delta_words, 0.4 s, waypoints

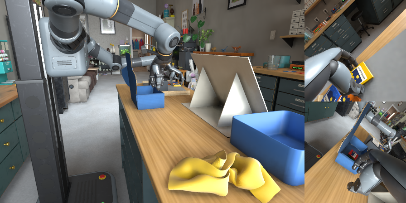R 17 158 817, 1 100 1, -22 -1 98, 37, tips 16 20 124, 26 73 124, 6 73 124, -15 73 121. L 186 268 1446, 1 100 -1, -100 1 -4, 51, tips 16 -10 123, 26 -78 124, 6 -77 124, -13 -41 58. Base. Camera 1096, 0 27 96, 100 1 0

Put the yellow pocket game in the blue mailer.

R right 0 open 1t501500499i500500500m500500500r500499500 L up 21 tipaway 0 close 15t501482498i499508499m500508498r500499499 B500500500
